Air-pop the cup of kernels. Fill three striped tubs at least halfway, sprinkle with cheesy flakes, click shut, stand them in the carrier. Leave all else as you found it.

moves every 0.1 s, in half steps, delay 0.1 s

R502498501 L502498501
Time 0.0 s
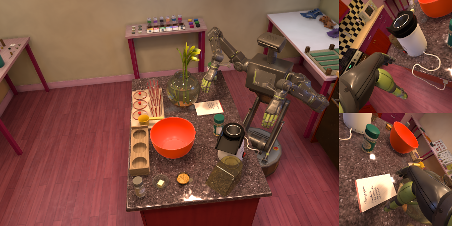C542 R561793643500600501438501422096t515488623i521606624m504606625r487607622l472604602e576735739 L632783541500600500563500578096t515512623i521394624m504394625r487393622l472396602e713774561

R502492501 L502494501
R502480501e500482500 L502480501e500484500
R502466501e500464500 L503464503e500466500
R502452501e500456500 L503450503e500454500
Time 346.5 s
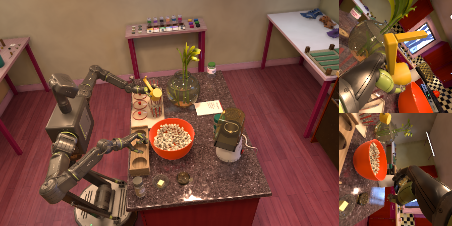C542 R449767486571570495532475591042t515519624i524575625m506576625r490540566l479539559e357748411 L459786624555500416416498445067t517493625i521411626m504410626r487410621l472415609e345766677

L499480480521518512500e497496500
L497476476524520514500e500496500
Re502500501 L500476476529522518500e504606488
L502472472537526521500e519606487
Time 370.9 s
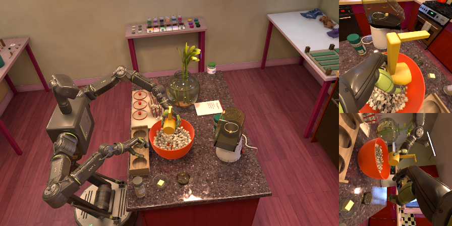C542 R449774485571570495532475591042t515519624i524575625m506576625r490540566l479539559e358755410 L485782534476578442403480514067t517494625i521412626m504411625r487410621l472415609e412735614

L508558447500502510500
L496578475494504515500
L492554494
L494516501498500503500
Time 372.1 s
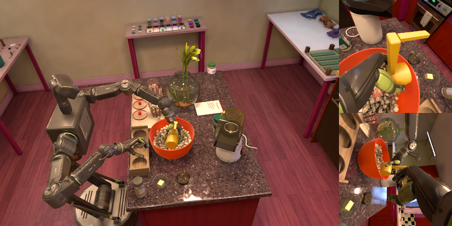C542 R449774485571570495532474591042t515519624i524575625m506576625r490540566l479539559e358755411 L487795520467575443406470516067t517494625i521412626m504411625r487410621l472415609e418748599

hold
hold
L492536501495502507500
L487574501491504513500
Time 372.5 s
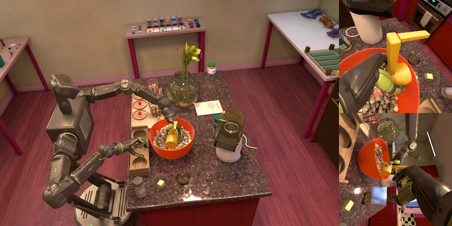C542 R449774485571570495532474591042t515519624i524575625m506576625r490540566l479539559e358755410 L486795520467575443406470516067t517494625i521412626m504411625r487410621l472415609e418748599

L487580505490506515500
L489560512490504510500e505550503
L487552518493504507500e500536510
L485548521494502505500e500534510
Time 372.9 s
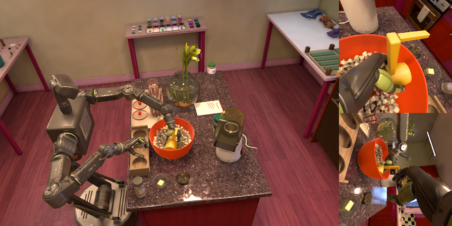C542 R449775485571570495532475591042t515519624i524575625m506576625r490540566l479539559e358755411 L484810521458568440410463521067t517494625i521412626m504411625r487410621l472415609e420760600

Re502498501 L487546525497502505500
L485540531502502504500
L488520538510504500500
L485520546518506498500
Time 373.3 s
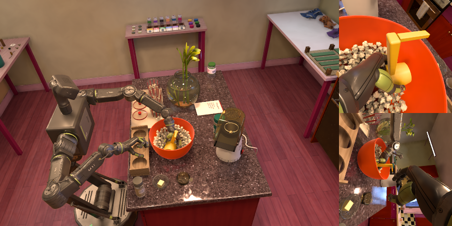C542 R449774485571570495532474591042t515519624i524575625m506576625r490540566l479539559e358755411 L482820526454565439411460524067t517494625i521412626m504411625r487410621l472415609e419764604

L487502550519510497500
L487500554520514499500
L491498555519518501500
L495498555518520503500
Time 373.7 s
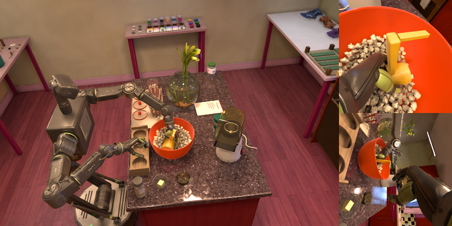C542 R449774485571570495532474591042t515519624i524575625m506576625r490540566l479539559e358755411 L479823536451573452413458524067t517494625i521412626m504411625r487410621l472415609e419762608

L498494548520516499500
L500490539523512492500
L500484527526510484500
L500482517526508477500
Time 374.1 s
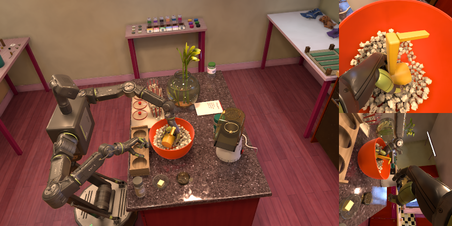C542 R449774485571570495532474591042t515519624i524575625m506576625r490540566l479539559e358755411 L479822547448580470415455528067t517494625i521412626m504411625r487410621l472415609e419759608

L500480507526506474500
L501480506524504473500e494462501
L502484504526504474500e496478499
L504488505527502475500e497486493
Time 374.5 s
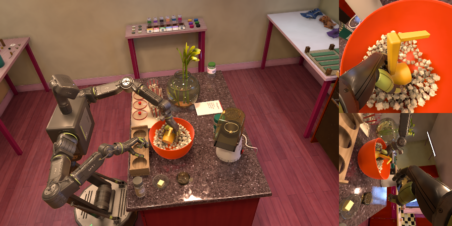C542 R449774485571570495532474591042t515519624i524575625m506576625r490540566l479539559e358755411 L480819550463592489409466524067t517494625i521412626m504411625r487410621l472415609e417750609

L502490504529500476500e500486483
L502486504529498479500e499484477
L502488504532494486500e502492462
L504486505534492490500e504500452
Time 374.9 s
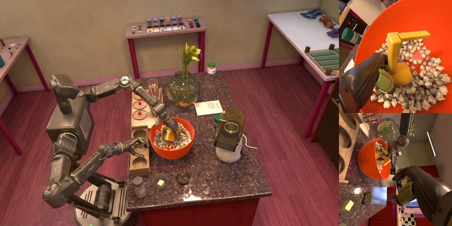C542 R449774485571570495532475591042t515519624i524575625m506576625r490540566l479539559e358755411 L482817552479597509404478519067t517494625i521412626m504411625r487410621l472415609e417746606

L507478507531490490500e502502455
L509470509529490491500e500498454
L507458505519492491500
L504448498506494492500
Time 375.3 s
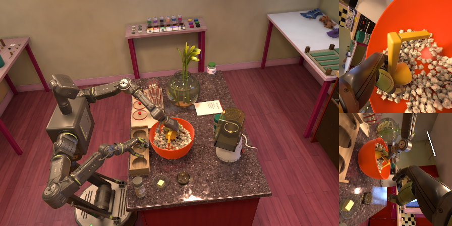C542 R449775485571570495532474591042t515519624i524575625m506576625r490540566l479539559e358755411 L485813554485594531402482507067t517494625i521412626m504411625r487410621l472415609e417745597

L502444490491496496500
L499444484481498496500
L498446482476500496500
L497448481475500497500
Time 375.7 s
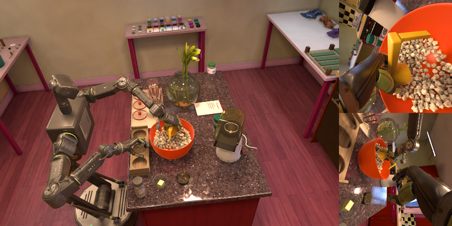C542 R449774485571570495532474591042t515519624i524575625m506576625r490540566l479539559e358755411 L486802551489596527401487504067t517494625i521412626m504411625r487410621l472415609e416740597

L499456484480498498500e493484510
L498466489485500497500
L496480495491500499500
hold
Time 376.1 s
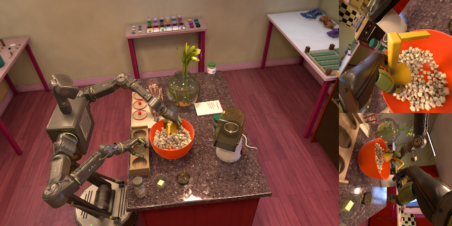C542 R449774485571570495532474591042t515519624i524575625m506576625r490540566l479539559e358755411 L486793547491599513401490506067t517494625i521412626m504411625r487410621l472415609e415737600

L499498502
hold
hold
L496498502
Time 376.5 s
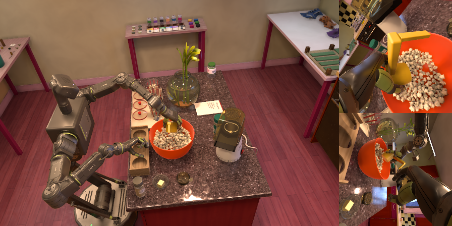C542 R449774485571570495532474591042t515519624i524575625m506576625r490540566l479539559e358755411 L486793546490599511401490506067t517494625i521412626m504411625r487410621l472415609e415737600

hold
hold
hold
L498494506506502499500
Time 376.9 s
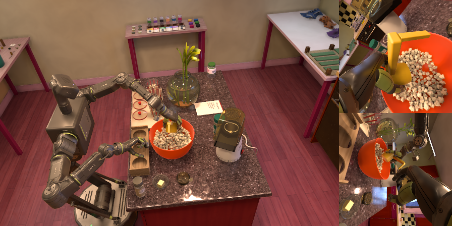C542 R449774485571570495532474591042t515519624i524575625m506576625r490540566l479539559e358755411 L486793546490599511401490506067t517494625i521412626m504411625r487410621l472415609e415737600

L498490510511504498500
L497482515521506498500
L496478519529506496500
L497474522533508494500
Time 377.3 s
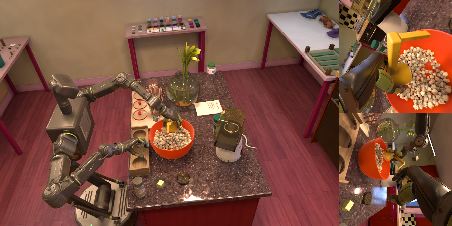C542 R449774485571570495532475591042t515519624i524575625m506576625r490540566l479539559e358755411 L486791548492598520401490507067t517494625i521412626m504411625r487410621l472415609e414735599

L497474525533508494500
L496476527533508494500
L493478531532508496500
L481484545524508497500e487474515
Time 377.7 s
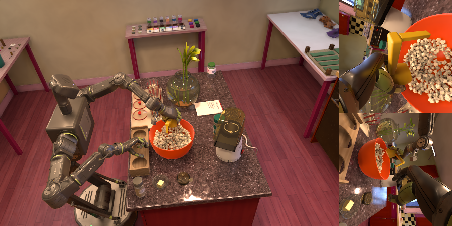C542 R449774485571570495532474591042t515519624i524575625m506576625r490540566l479539559e358755411 L486786554498590544401492511067t517494625i521412626m504411625r487410621l472415609e413732594

L466488562514506498500e487474554
L453494582e487484588
L446498591e479486603
L443500595497500500500e469484603
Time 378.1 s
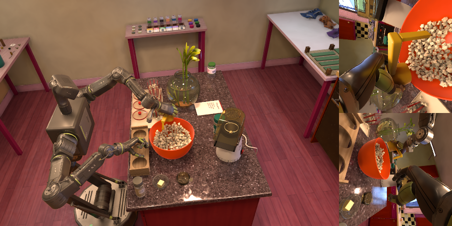C542 R449774485571570495532474591042t515519624i524575625m506576625r490540566l479539559e358755411 L480784567501583555401492514067t517494625i521412626m504411625r487410621l472415609e410727605

L441500591496500502500e461486597
L442500589496500502500e455492596
L442500589e451498595
L443500592497500500500e445504593
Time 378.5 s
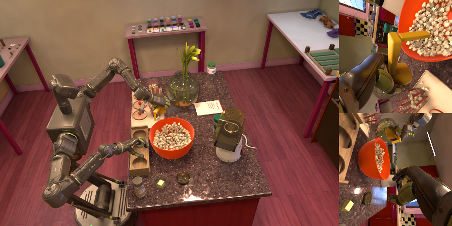C542 R449774485571570495532474591042t515519624i524575625m506576625r490540566l479539559e358755411 L468784587501585553401492515067t517494625i521412626m504411625r487410621l472415609e401724628

L443502595496502502500e439512591
L450504597493502503500e432522589
L457506599492500504500e429532587
L469508603489498505500e431544581
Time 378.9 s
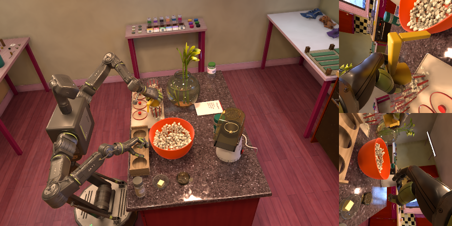C542 R449774485571570495532474591042t515519624i524575625m506576625r490540566l479539559e358755411 L456785607501587550402492516067t517494625i521412626m504411625r487410621l472415609e387726648

L481510607485498504500
L487512606483500503500e432572569
L489514600482500505500
L492510577477498506500
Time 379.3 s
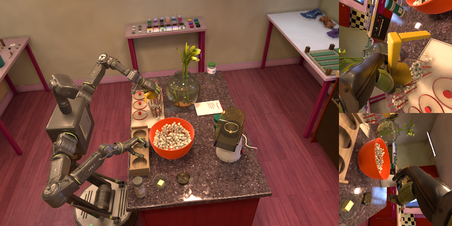C542 R449774485571570495532474591042t515519624i524575625m506576625r490540566l479539559e358755411 L451788629499591541402491517067t517494625i521412626m504411625r487410621l472415609e372739665

L496504551474498506500
L499500526471498507500
L500498510468496507500
L502496501479498505500
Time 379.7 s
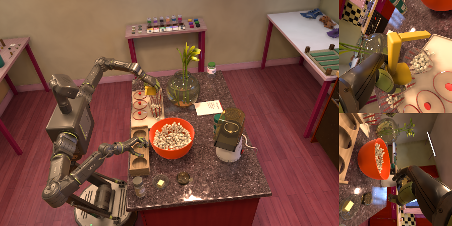C542 R449774486571570495532475591042t515519624i524575625m506576625r490540566l479539559e358755411 L451790641494597522402490518067t517494625i521412626m504411625r487410621l472415609e363748671

hold
hold
hold
hold
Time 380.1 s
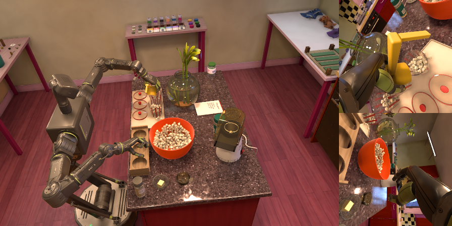C542 R449774486571570495532475591042t515519624i524575625m506576625r490540566l479539559e358755411 L451790641491599513402489518067t517494625i521412626m504411625r487410621l472415609e363748672

hold
L498496496
hold
hold
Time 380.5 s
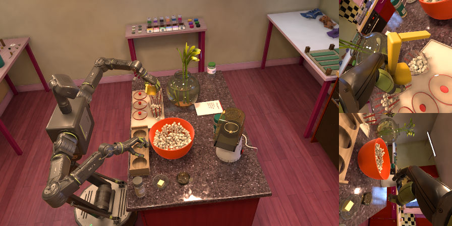C542 R449774486571570495532475591042t515519624i524575625m506576625r490540566l479539559e358755411 L451790640491599513402489518067t517494625i521412626m504411625r487410621l472415609e363748671

hold
L499500502484498501500
L500502507469496505500
L502502511464496506500
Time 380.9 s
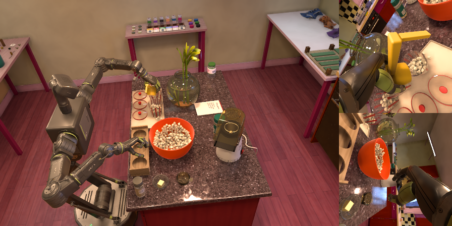C542 R449774485571570495532475591042t515519624i524575625m506576625r490540566l479539559e358755411 L451790640491599509402489518067t517494625i521412626m504411625r487410621l472415609e363749672

L502502511464498506500
L501502513464498506500
L501502513464496506500
L502502514464496506500
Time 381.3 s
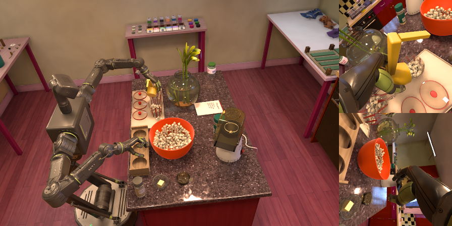C542 R449774486571570495532475591042t515519624i524575625m506576625r490540566l479539559e358755411 L452791641485597481402489519067t517494625i521412626m504411625r487410621l472415609e362752673

L502502514465496505500
L502502514465496505500
L501502516465496505500e508504499
L501502516465498505500
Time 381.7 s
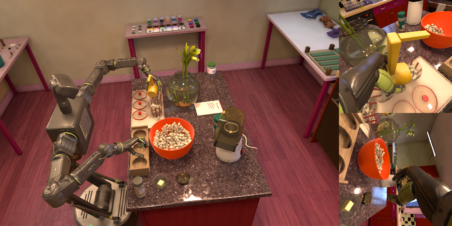C542 R449774486571570495532475591042t515519624i524575625m506576625r490540566l479539559e358755411 L453792644482588455402489519067t517494625i521412626m504411625r487410621l472415609e363755673

L501500516465498505500
L501502516464496506500
L501500516463496504500
L501498516463496504500
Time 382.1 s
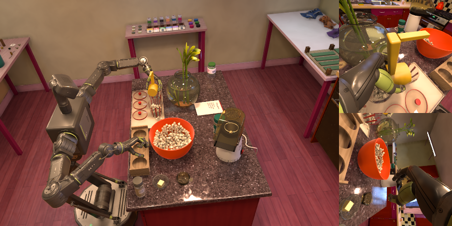C542 R449774486571570495532475591042t515519624i524575625m506576625r490540566l479539559e358755411 L453792647480572433402490519067t517494625i521412626m504411625r487410621l472415609e365757672

L500498517463496504500
L499498516463496504500e522530496
Re500498500 L500496514465498505500e522542493
L500496514465498505500e522550489
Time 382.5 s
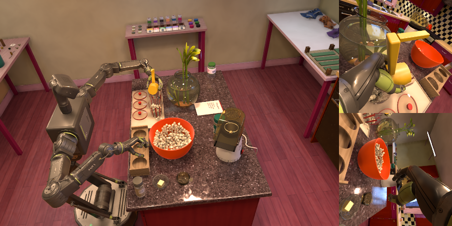C542 R449774486571570495532475591042t515519624i524575625m506576625r490540566l479539559e358755411 L454791650480550415402493519067t517494625i521412626m504411625r487410621l472415609e369762671

L500496514463496504500e524554490
L499494516463496504500e522554486
L499490516464496502500e523552484
L498490513464496502500e523544484
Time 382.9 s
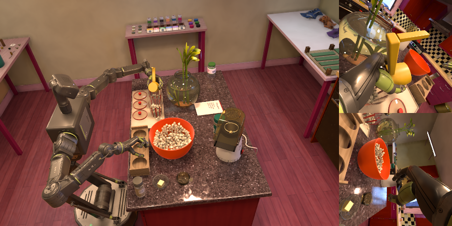C542 R449774486571570495532475591042t515519624i524575625m506576625r490540566l479539559e358755411 L455790653481524405402495518067t517494625i521412626m504411625r487410621l472415609e374773669

L499488512467498501500e521536481
L499488509474498502500e518526485
L498492503484498501500e510518492
L497492500493500500500e505506493
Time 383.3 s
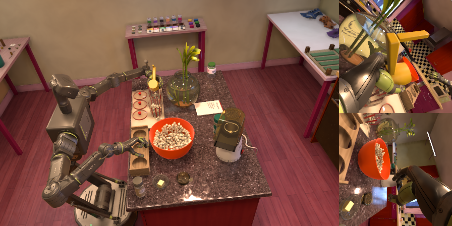C542 R449775486571570495532475591042t515519624i524575625m506576625r490540566l479539559e358755411 L455787656483501401401497517067t517494625i521412626m504411625r487410621l472415609e378781665

hold
hold
L497496498
hold
